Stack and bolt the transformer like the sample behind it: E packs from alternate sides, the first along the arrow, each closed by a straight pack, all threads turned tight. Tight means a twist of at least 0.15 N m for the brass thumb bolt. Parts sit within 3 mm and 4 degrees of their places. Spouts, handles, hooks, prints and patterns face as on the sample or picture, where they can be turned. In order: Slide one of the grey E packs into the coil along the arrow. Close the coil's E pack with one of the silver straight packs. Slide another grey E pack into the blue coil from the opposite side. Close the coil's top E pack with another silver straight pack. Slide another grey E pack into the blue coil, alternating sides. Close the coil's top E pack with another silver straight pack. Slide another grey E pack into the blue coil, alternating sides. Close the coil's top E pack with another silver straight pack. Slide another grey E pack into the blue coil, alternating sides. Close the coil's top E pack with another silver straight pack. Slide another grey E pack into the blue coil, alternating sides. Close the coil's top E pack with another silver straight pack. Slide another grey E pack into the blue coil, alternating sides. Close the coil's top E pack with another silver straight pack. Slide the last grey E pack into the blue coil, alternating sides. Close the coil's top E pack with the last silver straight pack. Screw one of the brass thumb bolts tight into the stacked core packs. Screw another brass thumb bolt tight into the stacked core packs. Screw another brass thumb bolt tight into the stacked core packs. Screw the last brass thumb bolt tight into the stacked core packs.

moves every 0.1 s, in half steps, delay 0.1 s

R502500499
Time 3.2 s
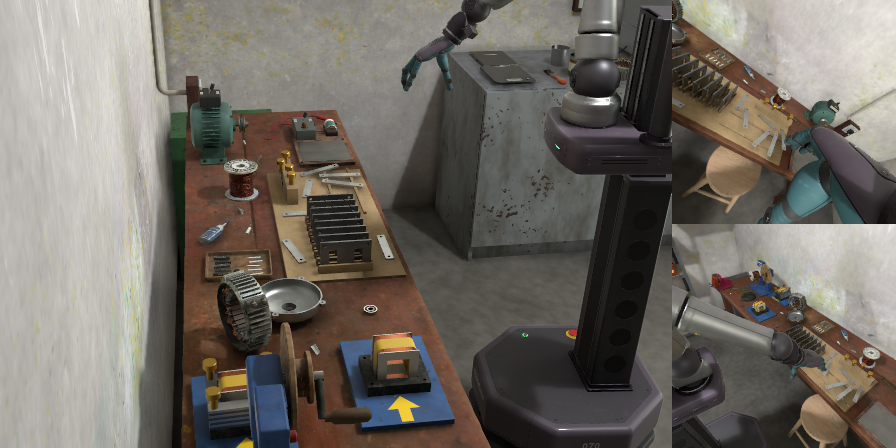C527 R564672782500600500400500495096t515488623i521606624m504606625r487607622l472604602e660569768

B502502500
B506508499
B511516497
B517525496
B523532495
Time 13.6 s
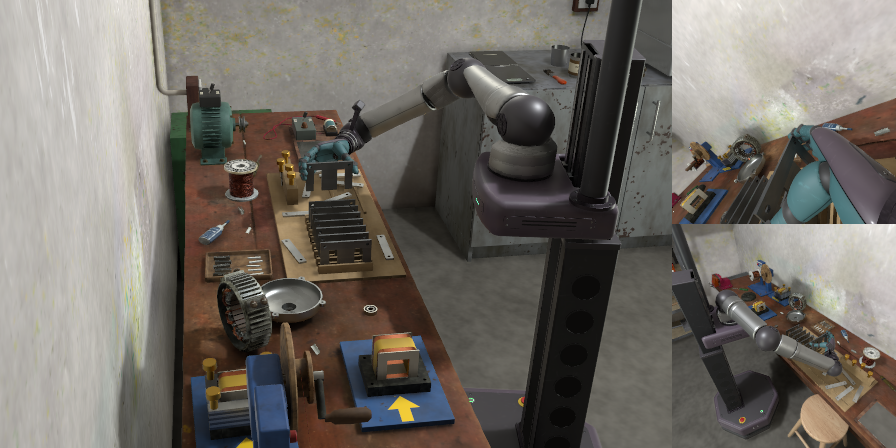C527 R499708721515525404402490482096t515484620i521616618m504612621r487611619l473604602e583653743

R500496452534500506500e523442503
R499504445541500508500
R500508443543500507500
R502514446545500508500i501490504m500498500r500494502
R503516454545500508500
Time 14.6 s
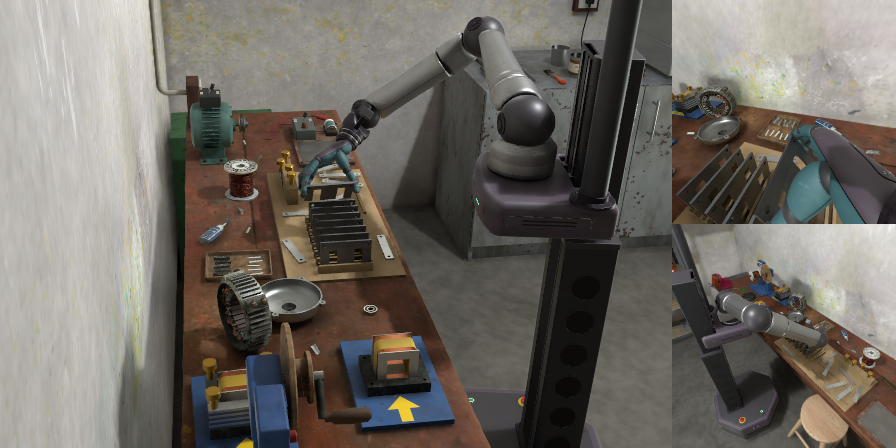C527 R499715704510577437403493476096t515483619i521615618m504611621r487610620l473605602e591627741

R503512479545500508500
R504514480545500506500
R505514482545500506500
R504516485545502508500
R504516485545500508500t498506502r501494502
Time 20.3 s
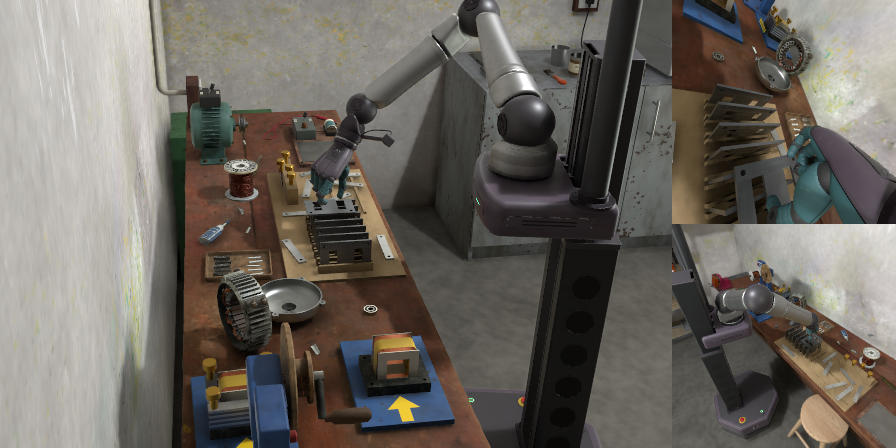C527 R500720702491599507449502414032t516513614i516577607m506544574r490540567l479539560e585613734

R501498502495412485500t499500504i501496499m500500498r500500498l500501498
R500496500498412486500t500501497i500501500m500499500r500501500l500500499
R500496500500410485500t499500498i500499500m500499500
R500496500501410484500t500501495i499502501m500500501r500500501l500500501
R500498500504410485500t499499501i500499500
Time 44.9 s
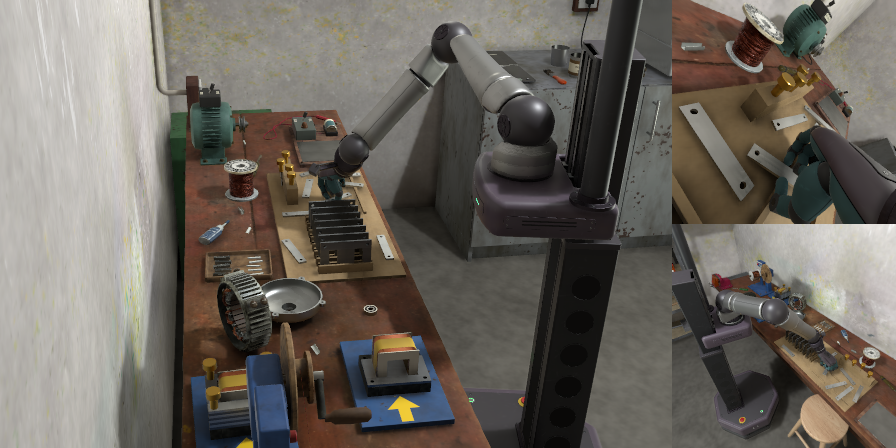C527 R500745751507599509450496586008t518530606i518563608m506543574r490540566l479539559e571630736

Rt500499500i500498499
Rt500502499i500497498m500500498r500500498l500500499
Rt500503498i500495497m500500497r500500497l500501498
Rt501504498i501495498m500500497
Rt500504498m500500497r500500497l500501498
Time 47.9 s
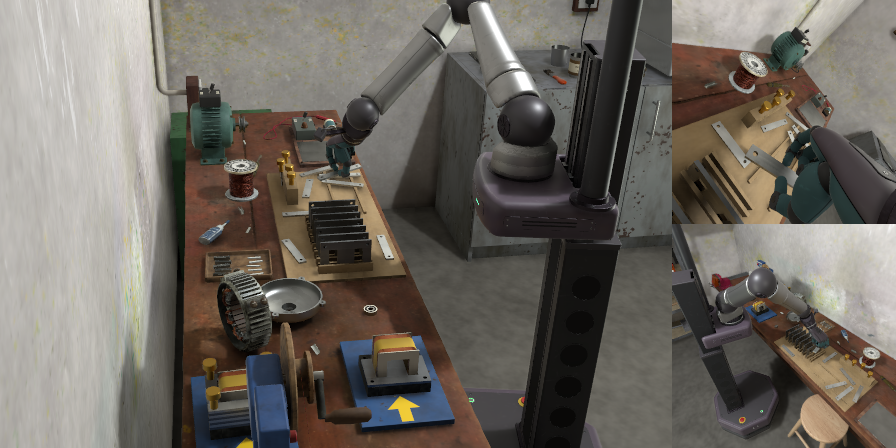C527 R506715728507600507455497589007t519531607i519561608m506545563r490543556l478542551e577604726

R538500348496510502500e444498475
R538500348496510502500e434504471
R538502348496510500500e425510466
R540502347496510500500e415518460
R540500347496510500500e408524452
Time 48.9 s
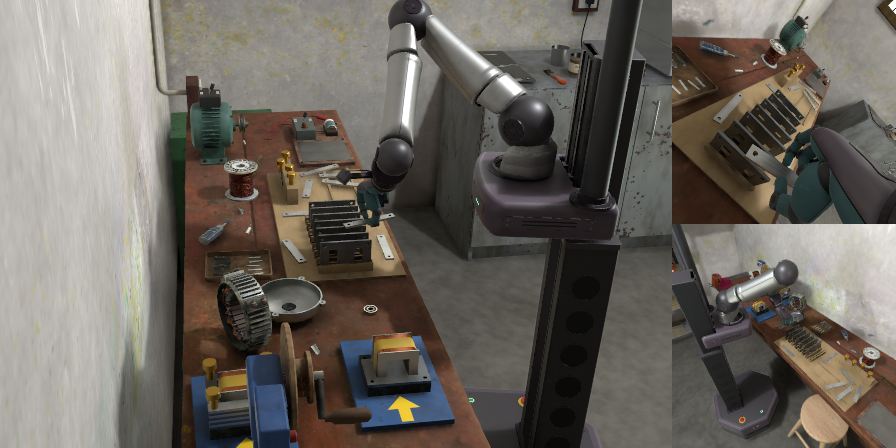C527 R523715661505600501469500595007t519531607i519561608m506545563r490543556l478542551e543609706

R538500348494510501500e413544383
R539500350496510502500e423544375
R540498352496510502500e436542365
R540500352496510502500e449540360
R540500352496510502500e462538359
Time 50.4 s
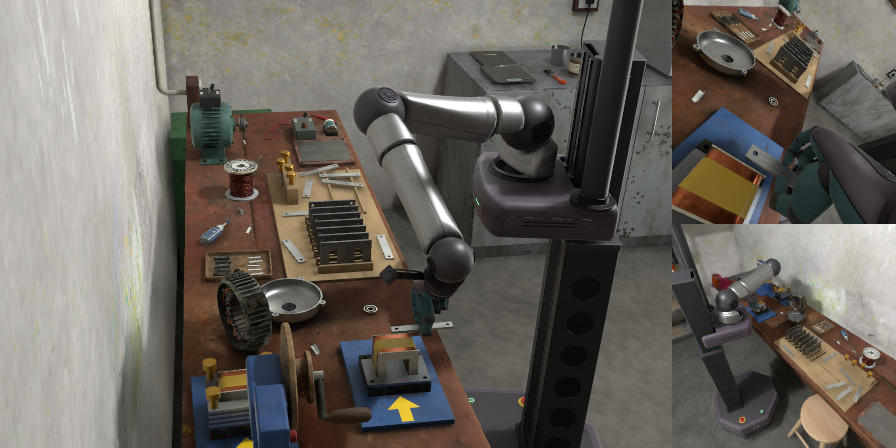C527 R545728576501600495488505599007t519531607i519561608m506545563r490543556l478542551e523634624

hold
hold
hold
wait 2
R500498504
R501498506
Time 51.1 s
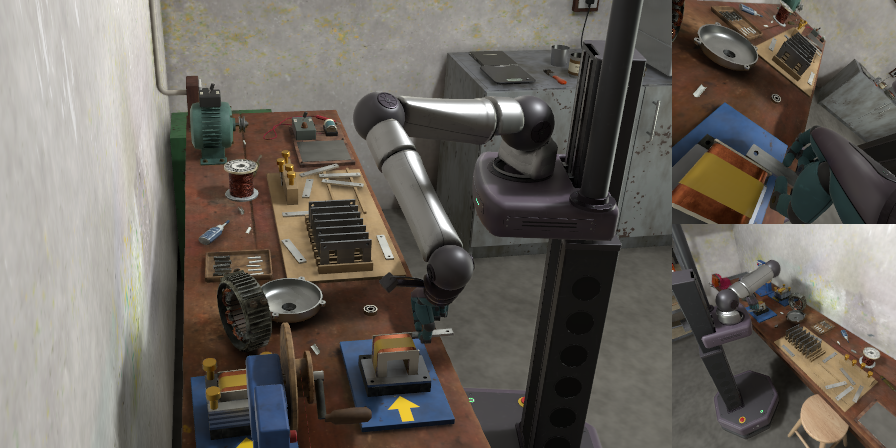C527 R545730575501600494488506599007t518531607i518561609m506545562r490543556l478542551e523636623

hold
hold
hold
R494518501489498501500
R487538500479496498500
R485550500479494498500
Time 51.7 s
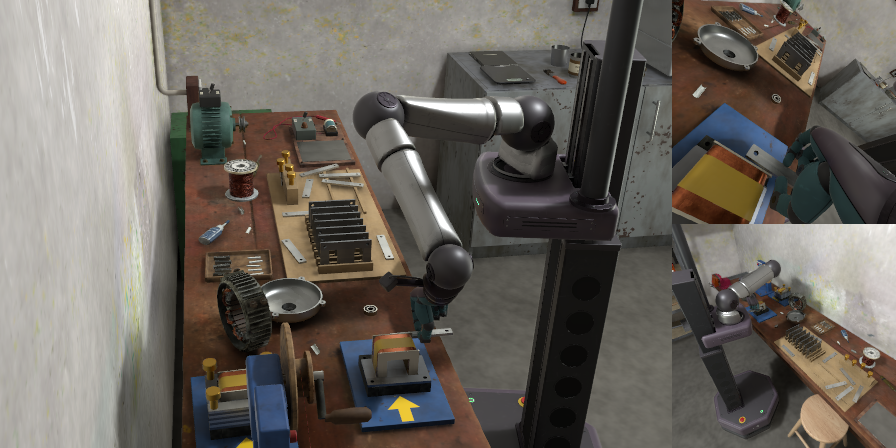C527 R544731576501600493487507599007t518531607i518561609m506545562r490543556l478542551e522636624

R488546499484496499500t500509495i502490495
R497530497t500503499i501497499
Rt500499500i500501500
Rt500496501i499503500
Rt500494500i499506500
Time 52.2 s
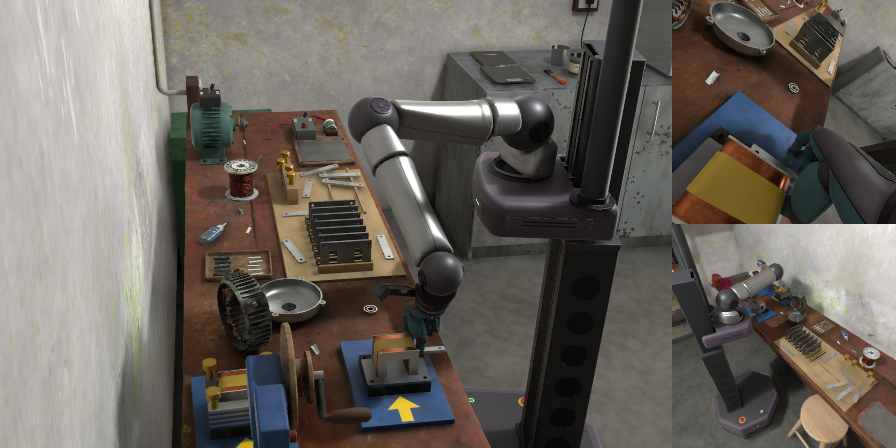C527 R542740575502598482485518597008t518531607i518561609m506545562r490543556l478542551e521640628

Rt499496499i499506499m500499505r500498504l501498503
Rm500499506r500499503l501497504
Rm500500506r500498507l500499503
Rm500500506r500500504l500500502
Ri500499500m500499505r500500504l500500502
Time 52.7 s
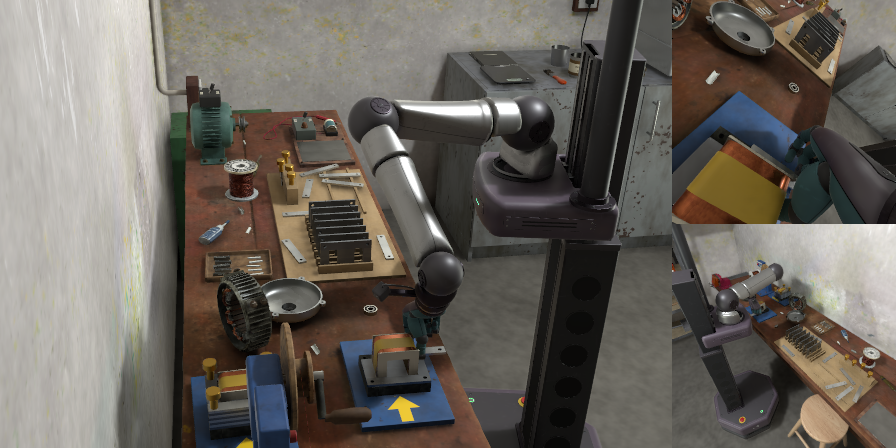C527 R542740575502598482485518597016t517526606i517568608m506544568r490541560l478540555e521640628

Rm500499504r500500502
Rr500500502l500500502
Rr500500502
Rm500500501l501500502
Rt501505500i501495500r500499501l501499502
R501494502507500501500
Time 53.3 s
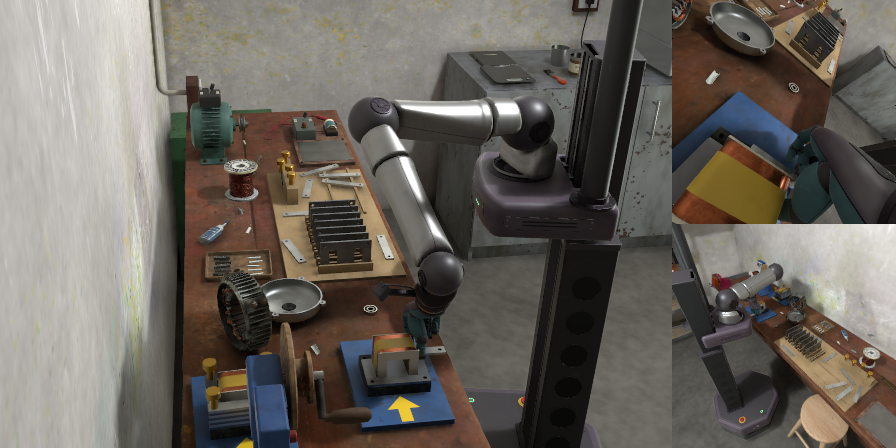C527 R542740575502598482485518597015t517526606i517567608m506543574r490541566l478540558e521640628

R507490501516502501500t500504500i500495500
R536490501525504502500t500502500i501495500
R569492506530506504500i501495500
R592494508528506503500t500502500i501495500
R595498511521504502500t500503500i500497500e527522444
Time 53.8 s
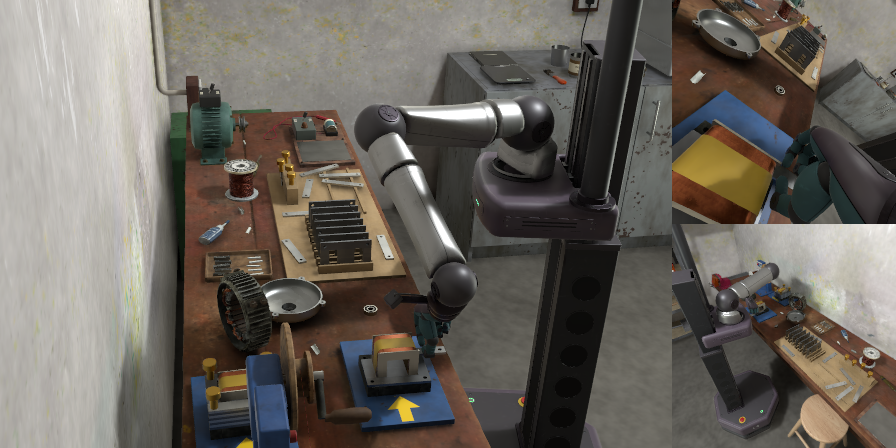C527 R549738576500600498487502599005t518531606i519559608m506543574r490540566l479539559e524641620

R573504510512502501500t500504500e518522463
R546510510t500504500
R522514505t500504500
R508518503t500500499i500498499
R497516499t500503497i501494497m500500498r500500498l500500499
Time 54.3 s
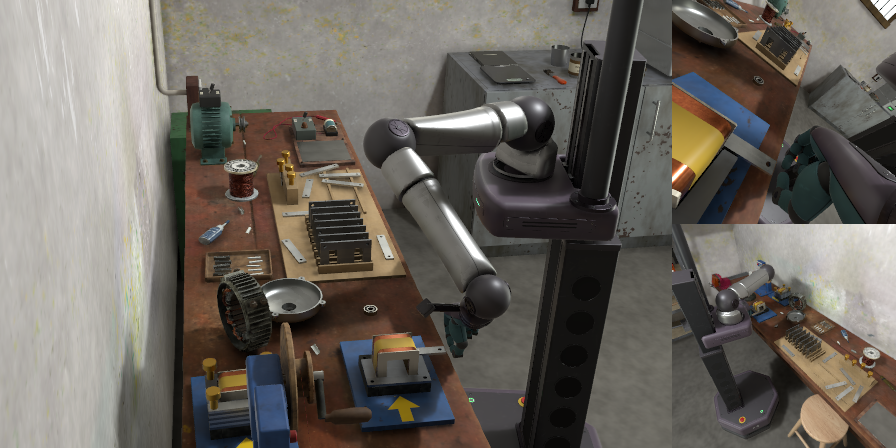C527 R561740578499600505489495599000t518537606i519557608m506543574r490540566l479539559e528645612

R491510500t500500499i500498499m500500499r500500499l501500500
R487504500t501505498i501496498m500500498r500500498l500500499
R485502500t500500502i500503502m500500501r500500501l500500501
R478500499i499503502
R471498498
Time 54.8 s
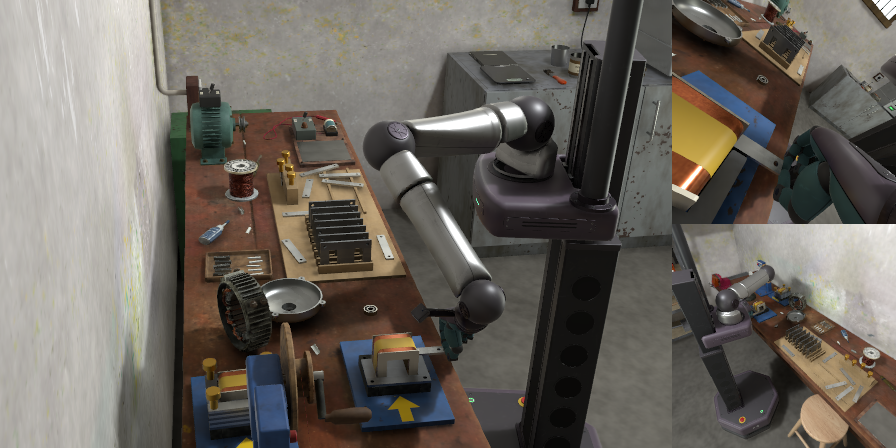C527 R559742577500600505489495599000t518539605i519554607m506543573r490540565l478539559e528646612

R465498496
R464498494
R464498494
R465498496
R472498497
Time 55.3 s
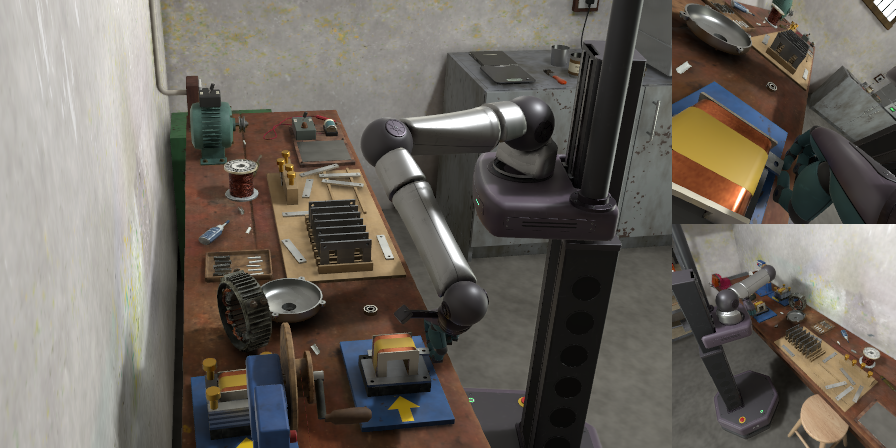C527 R551742576500600505489495599000t518538606i519556608m506543574r490540566l478539560e527646614

R479498498
hold
hold
R501498502
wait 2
R508492503500496500500
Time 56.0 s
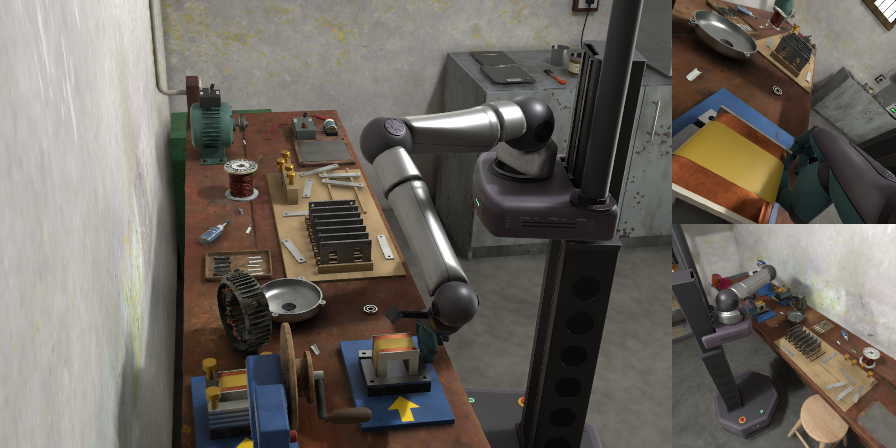C527 R547742575500600505489495599000t518538606i519556608m506543574r490540566l478539560e526645615

R512486508500488500500
R507484521500462500500
R498486534500436500500
R487488539500416500500e498460514
R482490537500410500500e495458522
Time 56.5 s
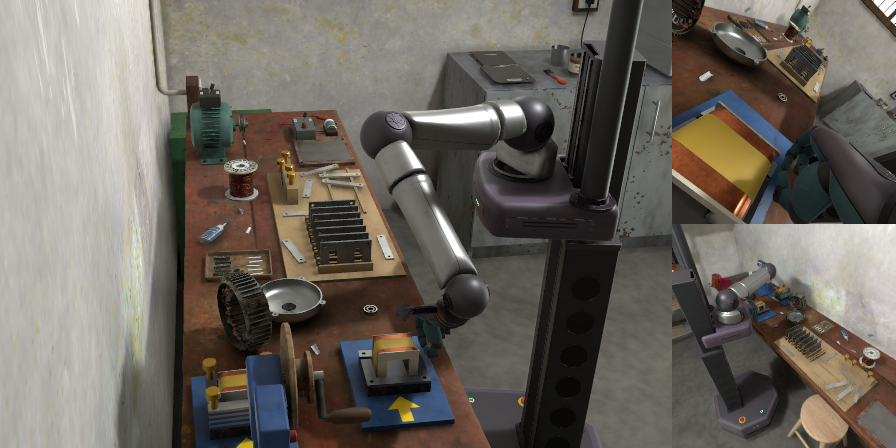C527 R548740578499600504469495595000t518538606i519556608m506543574r490540566l478539560e526641615

R476494529500408500500
R472498521500410500500
R467500511500410500500
R465502505500410500500
R462504500500408500500
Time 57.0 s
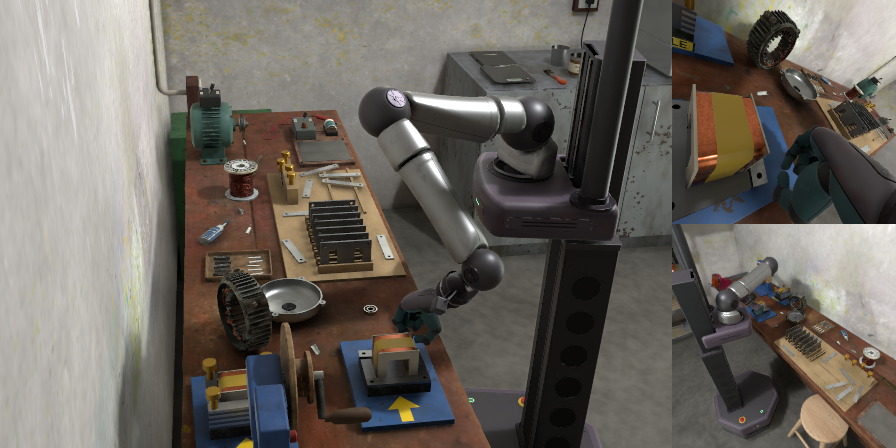C527 R542739584497600503415496553000t518538606i519556608m506543574r490540566l478539560e525631621

R460504499500410500500
R455506494498422501500
R453508489498440501500e491480544
R460510485498464501500
R474510481
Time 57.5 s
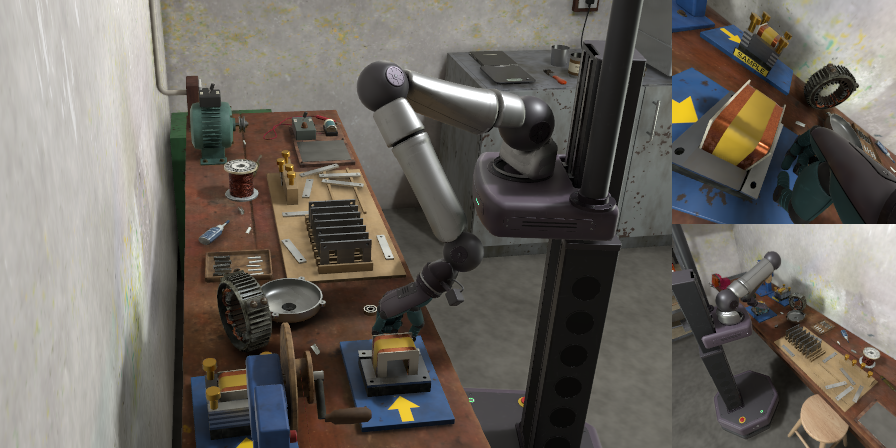C527 R532741582496600500400496492000t518538606i519556608m506543574r490540566l478539560e524622630

R489506481
R499502478
R503498483
R503498488
hold
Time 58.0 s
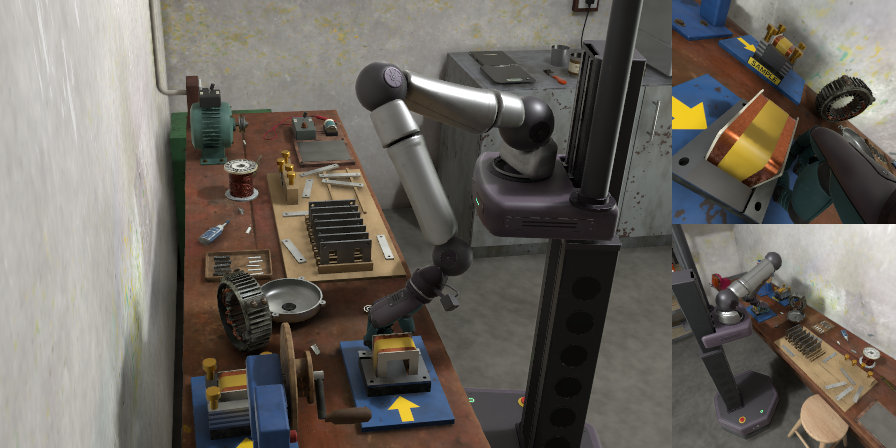C527 R529742578496600500401496485000t518538606i519556608m506543574r490540566l478539560e524623629

hold
R501492506
R501484513
R500460513
R501434511
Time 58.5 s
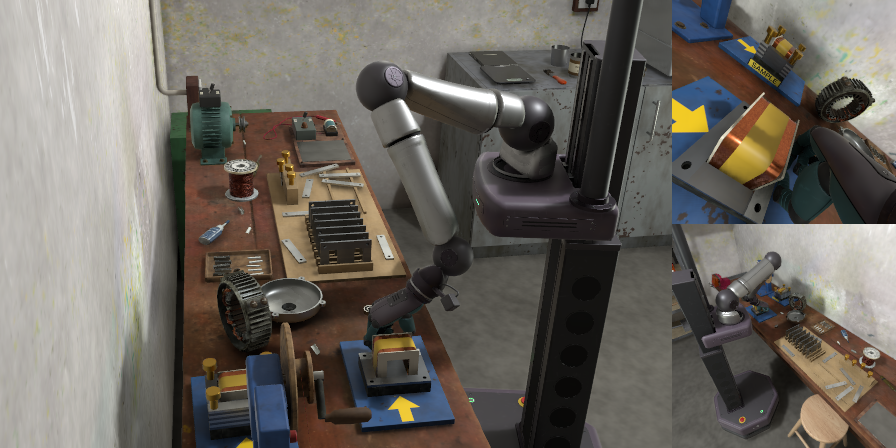C527 R529741578496600499401496485000t518538606i519556608m506543574r490540566l478539560e524622630

R501404506e527420536
R502390504e534408546
R503400501e534418541
R503424501e531438530
R503456501e519466518
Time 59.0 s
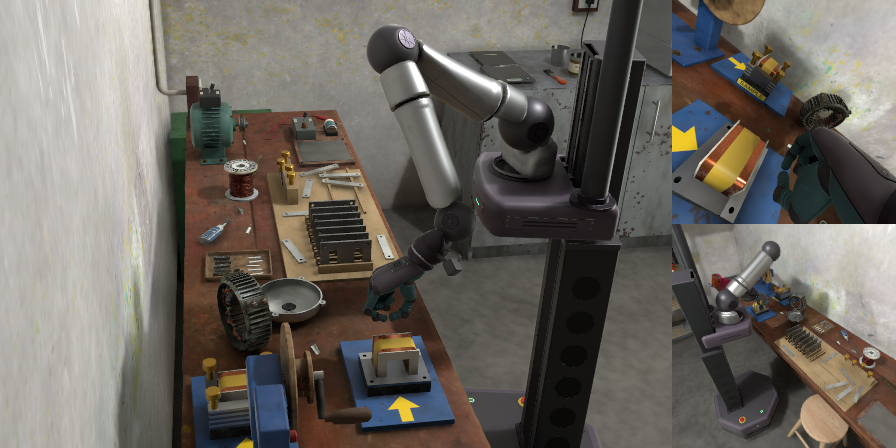C527 R528722579496600499401496485000t518538606i519556608m506543574r490540566l478539560e530606638

hold
hold
hold
hold
Rt500498502i499504502m500500501
Rt499485512i499513506m499504512r500501504l501500501
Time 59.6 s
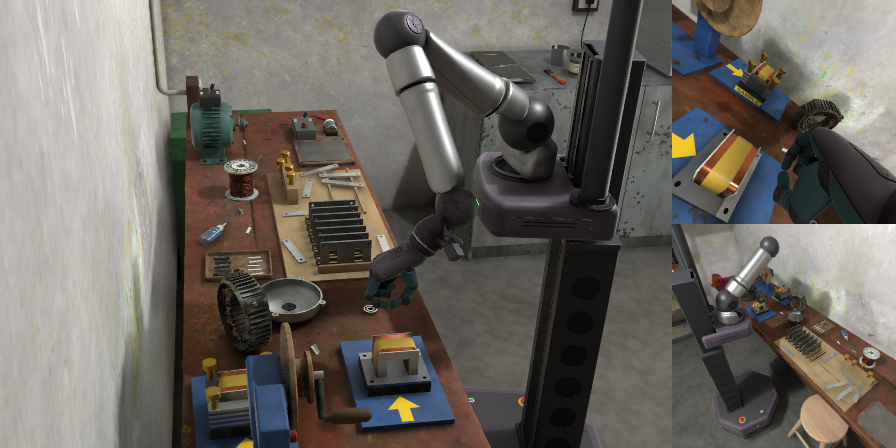C527 R529717579496600499401496485000t518538606i519556608m506543574r490540566l478539560e532601640

Rt499457516i497541510m497527535r499507527l501499514
Rt497439503i501556502m496565537r496543548l497521540
Rt498446490i501553492m497578519r494580535l490561539
Rt498470487i505527492m501555500r496576511l490583507
Rt500487490i504516492r501543493l492561486
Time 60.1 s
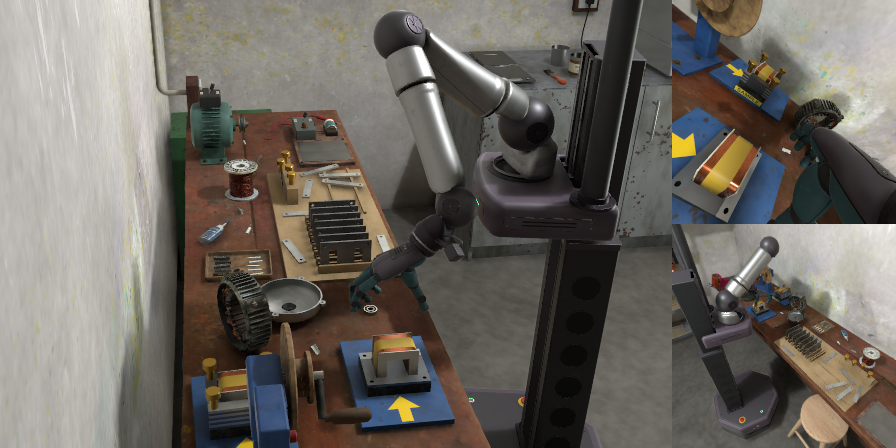C527 R529717579496600499401496485096t515472614i518620612m502614615r484599616l472579606e532601640

Rm501510495r504514494l499525484
Rt500497496m500506497r503509495l501507493
R500498509t500505505i500496504m500497504r502499503l503498503
R497498523499502498500t500504504m500496504r500497503l502498503
R491496553496504495500i500495504m500495504r500495504l502497504
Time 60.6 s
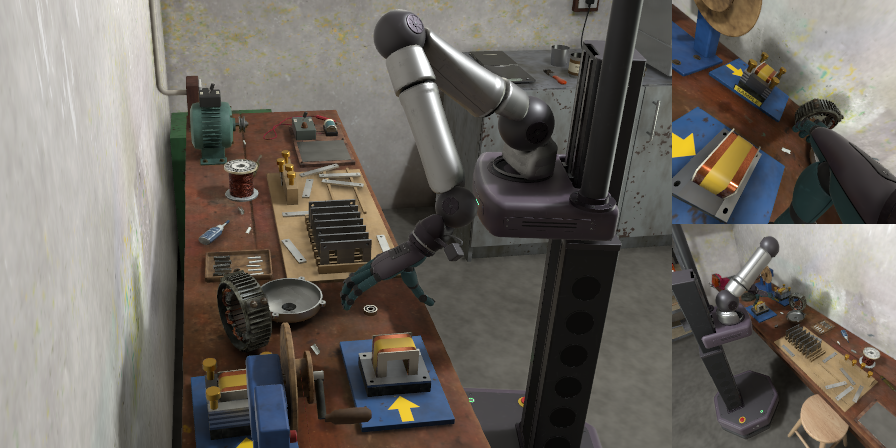C527 R528717579496600499401496485096t515467610i521627609m504627611r487626609l470621589e532601640

R484496584491508491500t500504502i500495504m500496503r500497502
R477494614490510487500t500503502
R473494633491512484500t500503502e527464631
R473494642492510484500t500500501e542462635
R475496646495508485500t500502501i500497502m500498501e558460625
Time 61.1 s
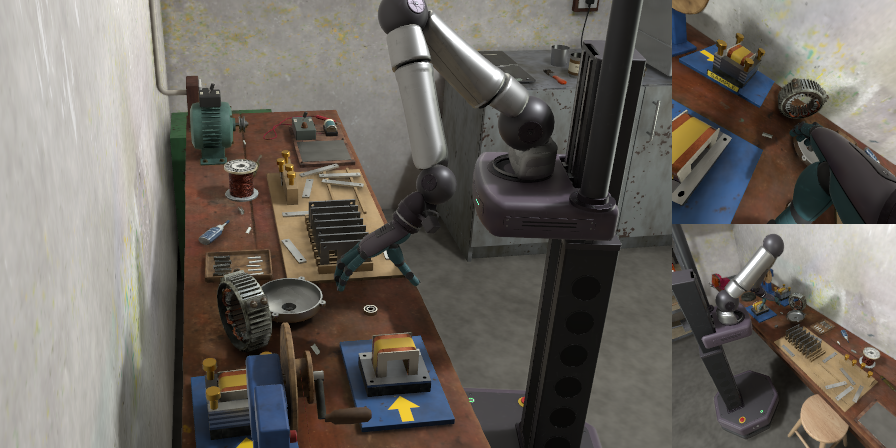C527 R524716601505600494400504492096t515472613i521621614m504622615r487622612l471618591e535595659

R475496646497504488500t500499500i500500501m500500501e571460617
R474494649494500492500t500502501i500498501m500499501e580466617
R471494648484494494500t500500499i500501499m500501500e589476622
R473494647472492497500e597492634
R476496643466488498500t500499499e605520652
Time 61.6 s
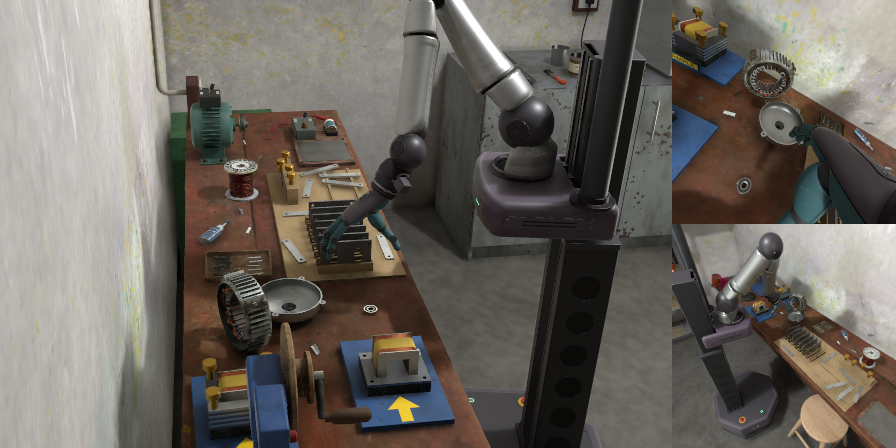C527 R517715632512598486401511491096t516475615i521620615m504621616r487622612l471618591e550587687

R481498636464488499500
R480498630465486501500
R478498633461486502500
R476496643457484502500t500498499
R474498650450488501500
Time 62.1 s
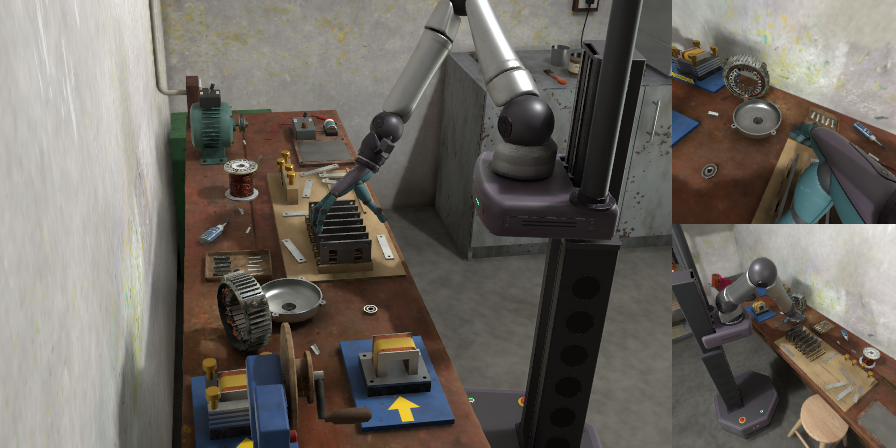C527 R511714661516591461403507478096t515473614i521621614m504622616r487622612l471618591e574597721

R475498652445490499500
R475502652437496498500
R477502651435498497500
R476504650432504496500
R475506648431506494500
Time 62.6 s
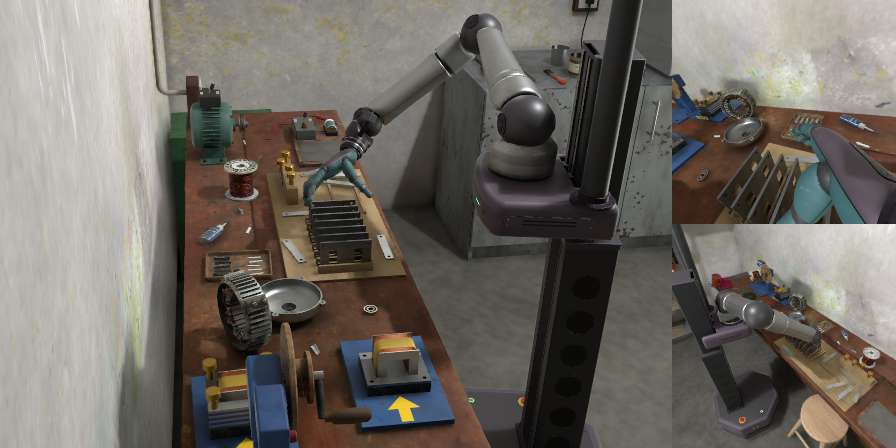C527 R505714694519564426404497472096t515472614i521621614m504622616r487622612l471618591e589625740

R478514638436508494500
R480522624442508494500
R487528592456506496500
R493526561470504496500
R496516530484502499500
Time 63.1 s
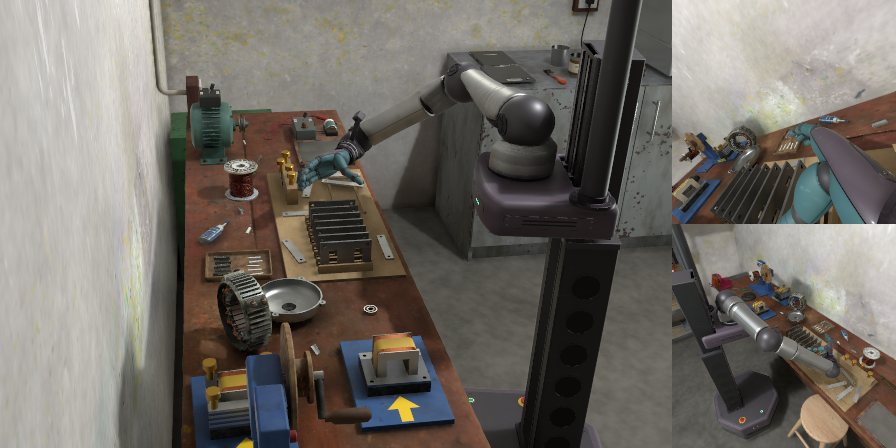C527 R500717721516526405402490481096t515472614i521621614m504622616r487622612l471618591e582656742

hold
hold
hold
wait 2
R500498496
R501500493
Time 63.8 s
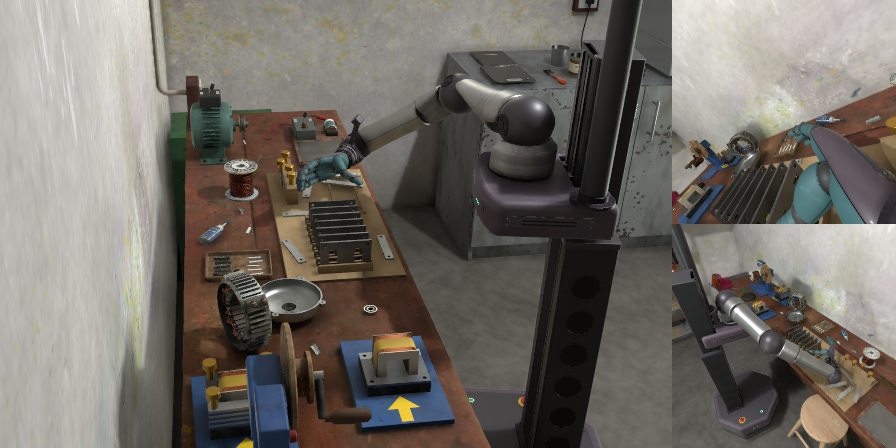C527 R499718724516521404402490482096t515472614i521621614m504622616r487622612l471618591e579663741

hold
hold
hold
R502504490t500501500m500499500r500499501l500499501
R503514479t501501501i500499501
R507528462t501501501
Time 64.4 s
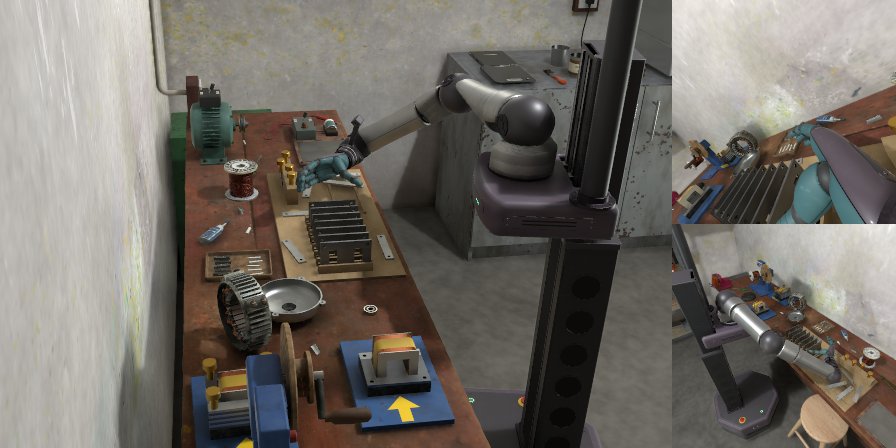C527 R499718723516521404402490482096t514473614i521621614m504622616r487622612l471618591e579663741

R508538450502502499500
R508548450
R508550459503502501500
R505542473
R502530486
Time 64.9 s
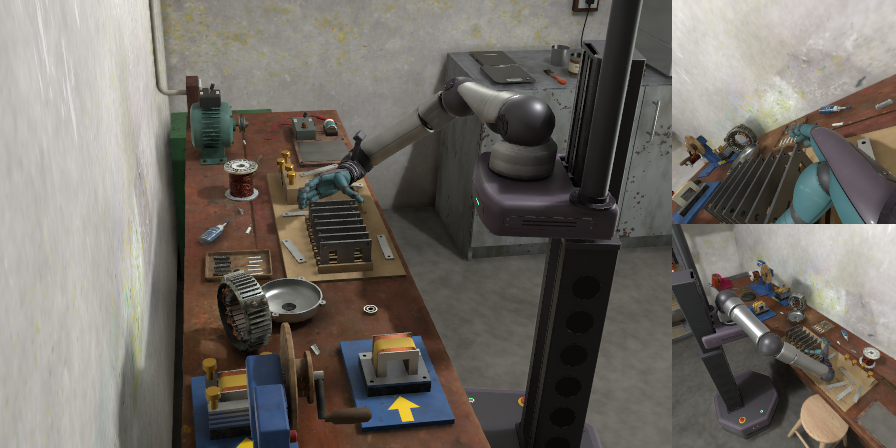C527 R500727714515522404402490482096t515474615i521620615m504621616r487621613l471618592e581666741

hold
hold
hold
Rt500503501i500493504m500494504r500494504l500496504
Rt500511506i500490506m500491506r500491506l500493506
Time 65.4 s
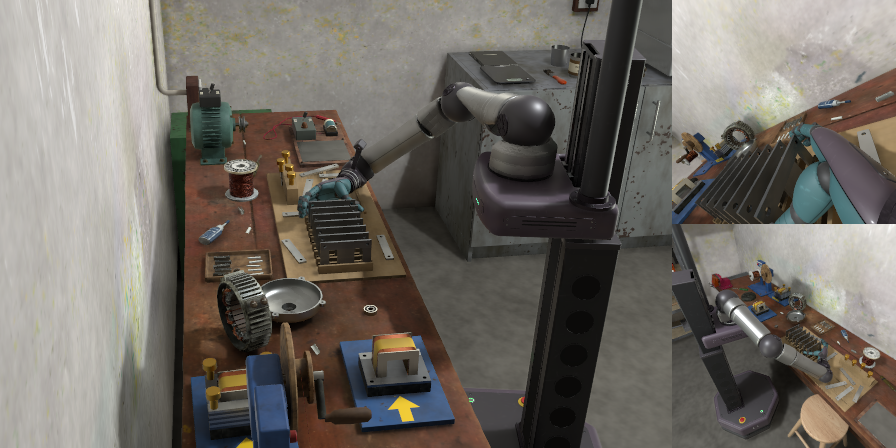C527 R501731713515522404402490483096t515473615i521620615m504621616r487621613l471618592e580668740

Rt500505503i500498501m500500499r500495503l500495504
Rt500507503i500498500m500502498
Rt500510503i500495501m500502497
R503498501t500508503
R502496504t500508503i500492504m500497502r500498502l500498502
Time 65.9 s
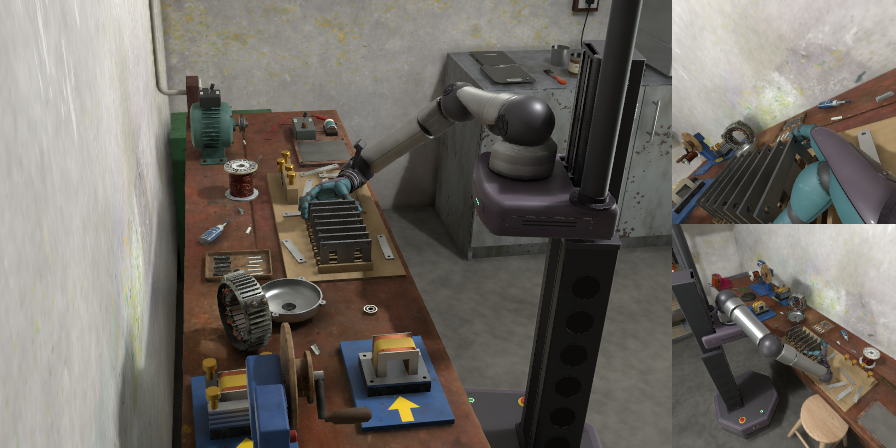C527 R501731713515522404402490483096t515479618i521617617m504618617r487614617l471612597e580668740

R502486504
R502478499t501507503i500492504
R502478499t502508503i500491504m500498501r500498501l501498501
Rt504509503
Rl500499501
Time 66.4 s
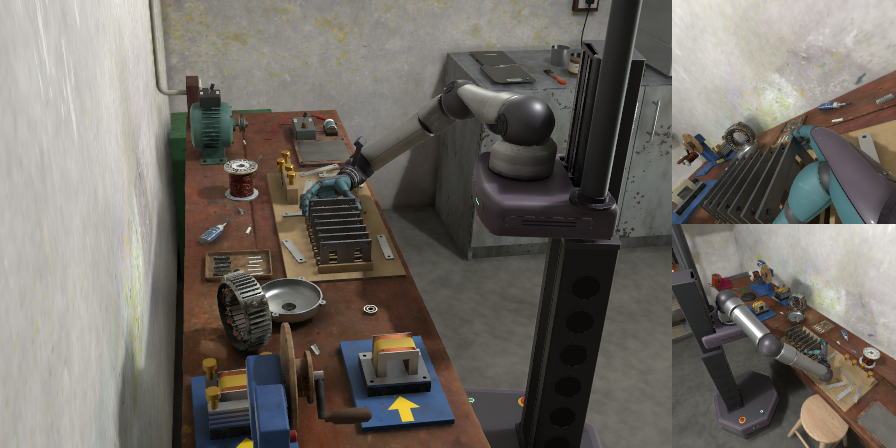C527 R501729713515522404402490483096t513480618i520615618m504614619r487612619l472609599e581666741

hold
hold
R501486497502498499500t501506502i501489504r500499500
R501474497i501490504r500497501
R502450499
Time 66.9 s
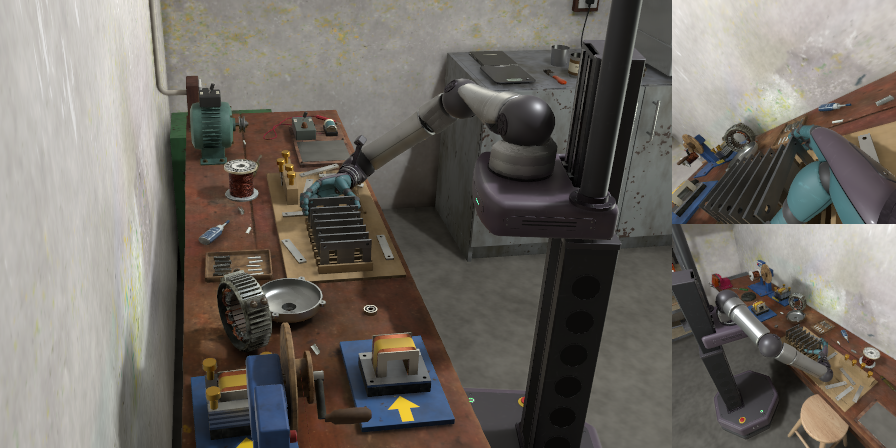C527 R501728713515522404402490483096t515483619i520616618m504614620r487612619l472608600e581666741

R502430499
R502416499
R501416497t502505502i501489505
R502430499
R501448497501500502500
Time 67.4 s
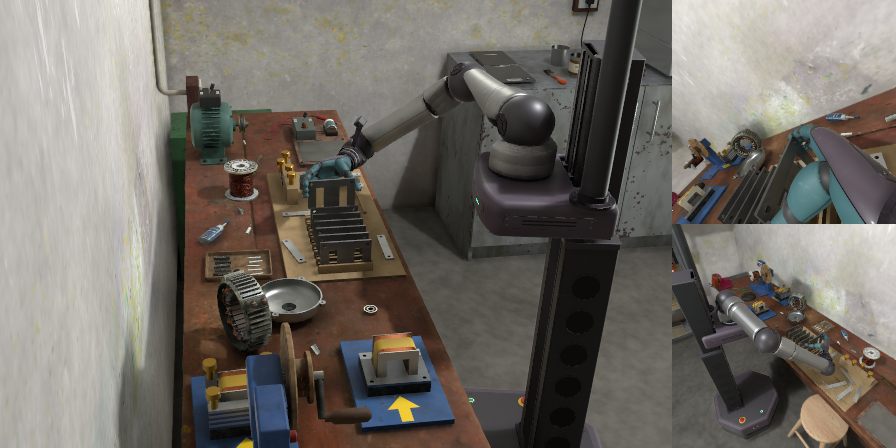C527 R501714713515523404402491482096t514482619i520616618m504614620r487611619l472608600e584655743

R501468488507500501500
R501480478517500503500
R500490462526500504500
R500496452534500506500t501506502i500490504r500497501
R501502445538500507500
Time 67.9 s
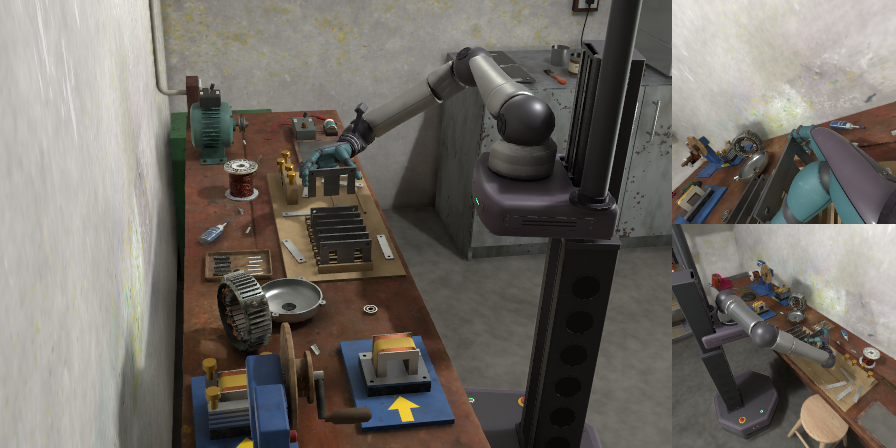C527 R500707710515531406402491481096t515481619i520615619m504614620r487610620l472608600e587645743

R502508442543500507500
R502512446545500508500
R502516453545500508500
R503516463545500508500
R506516469545500508500
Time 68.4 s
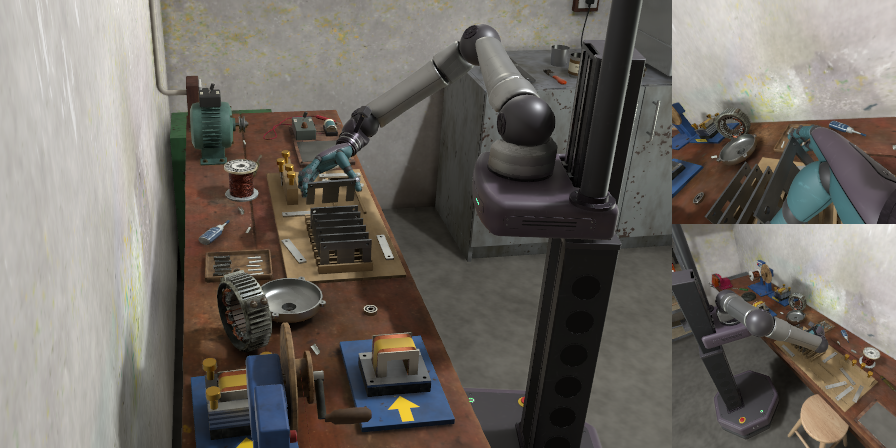C527 R500711699512559420403492479096t515481619i520615619m504614620r487610620l472608600e589631742

R506514475545500508500
R507514477545500508500
R503514479545500508500
R504514480545500508500
R504514480545500506500t500508502i501490504m500497502l500498501
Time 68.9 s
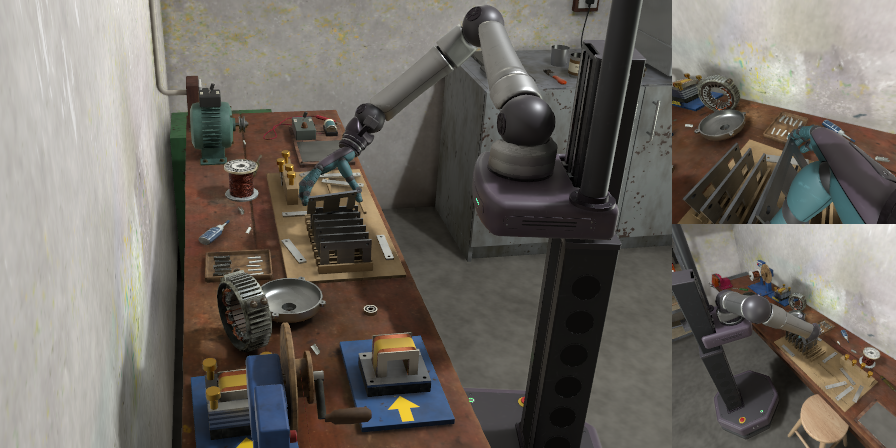C527 R501716694508583445403494476096t515482620i520613620m504614620r487608620l472608600e589619738

R505520482545500506500t500509502i500498501l500499500
R505520482543500507500t500494498i501506498m500502500r500502500
R503514488531500506500t500494499i500505499m500498502
Rt500496500m500498503r500501500
hold
